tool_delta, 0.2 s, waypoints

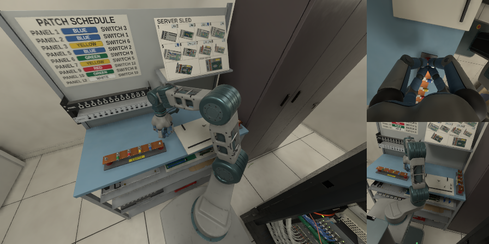R -112 557 464, 0 100 0, -17 0 -98, 8, tips 0 -14 157, 14 0 157, 0 13 157, -13 0 157. Base. Camera 674, 0 70 71, 100 0 0

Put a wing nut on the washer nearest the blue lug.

R481519499500499448492t500503499i494500497m500495497r506500497 B500500500
